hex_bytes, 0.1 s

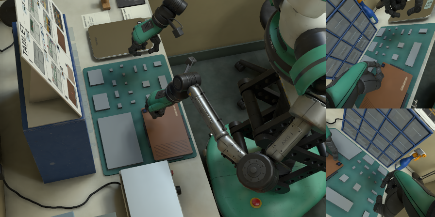R -47 1271 1123, 0 100 0, -96 0 -27, 11, tips 17 29 106, 18 65 108, 6 43 74, -10 40 66, -21 39 59. L 19 1312 906, 17 98 -5, 94 -17 -28, 0, tips 32 -78 95, 29 -110 122, 5 -41 64, -10 -38 59, -22 -37 55. Base. Camera 1370, 1 82 58, 100 -1 0

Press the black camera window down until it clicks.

7737D87E580D802818E438008008008008008008008008008008008008008008008087F6804800800800FFF800800800800800800800800800800800800800800800800800800
